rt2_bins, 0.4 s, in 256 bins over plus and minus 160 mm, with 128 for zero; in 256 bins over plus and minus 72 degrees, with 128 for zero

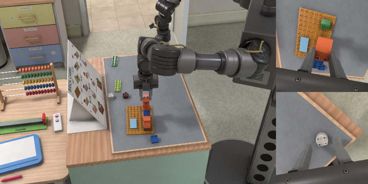R 577 -219 862, 0 0 -100, -18 -98 0, 48. L 499 300 948, 0 0 -100, -92 -38 0, 31. Base. Camera 93 1448 2035, 27 -71 -65, -94 -34 -2

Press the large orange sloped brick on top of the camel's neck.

0 128 128 128 128 128 128 145 128 128 120 128 128 128 255 128 128 128
